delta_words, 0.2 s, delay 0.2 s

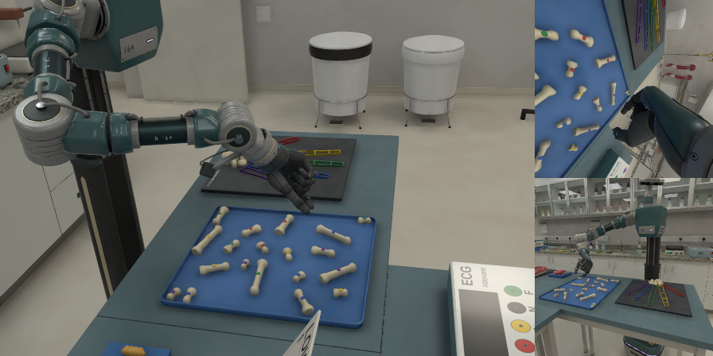R 41 561 932, 57 72 -39, 22 32 92, 17, tips 15 24 124, 15 69 126, 6 44 74, -10 40 66, -22 39 59. Base. Camera 687, -3 47 88, 100 6 0

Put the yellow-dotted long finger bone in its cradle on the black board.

R left 78 down 31 near 22 tipaway 6 ccw 3 tipleft 19 open 1t500500501i500500500r499500500l500500500 B500500500
